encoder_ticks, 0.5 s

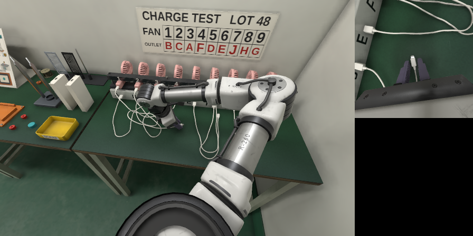R joints 45 101 -105 118 77 -97 148, 691 -24 795, 13 -48 -87, -97 -25 0, 21. Torso joints 556. Base. Camera 247 -3 1344, 66 -2 -75, -4 -100 0
2562,3200,859,3385,2925,942,3729,21,556,0,0,2048

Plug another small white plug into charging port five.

2562,3197,856,3385,2922,944,3730,0,555,0,0,2048
